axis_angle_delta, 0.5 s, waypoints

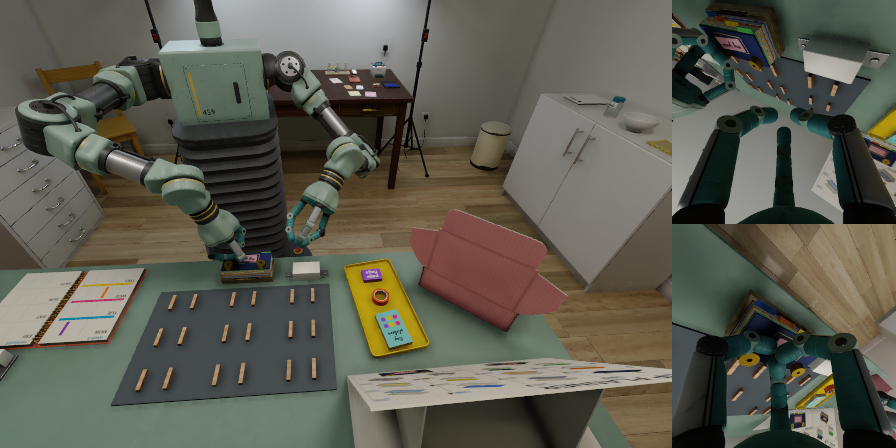R 519 13 52, 0 32 -95, 0 95 32, 6, tips 0 -17 133, 7 -4 121, -7 -4 121. L 560 160 119, 52 -60 -60, -7 67 -74, 18, tips 0 17 146, 15 -9 146, -15 -9 147. Base. Camera 1114 117 627, -75 18 -64, 23 97 1

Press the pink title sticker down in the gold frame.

right position: 0.0 0.1 -0.5; rotation: -1.00 0.02 0.05 8.7; gripper: 0.7; thumb: 0.0 0.0 0.0; index: -1.4 0.0 -1.2; middle: 1.4 -0.1 -1.2
left position: 0.0 0.0 0.0; rotation: 0.97 -0.24 -0.04 0.1; gripper: 1.8; thumb: 0.0 0.0 0.0; index: 0.0 0.1 0.0; middle: 0.1 0.1 0.0
base: 0.0 0.0 0.0
